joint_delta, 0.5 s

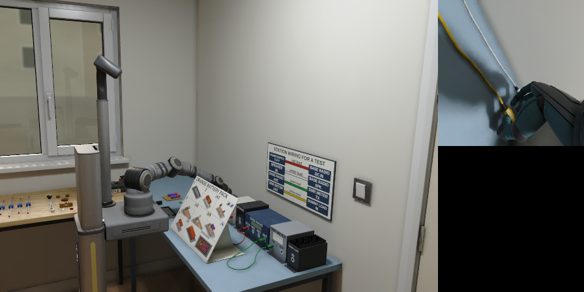R joints -39 84 -42 48 7 27 32, 677 151 8, 7 -31 -95, 100 0 7, 12, tips 15 22 91, 14 57 92, 5 36 62. Torso joints 587. Base. Camera -320 -1595 760, 44 88 -18, 90 -44 2

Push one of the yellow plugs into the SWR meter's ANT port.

R501513497489500500509492t500503500i501493500m500500500 B500500500
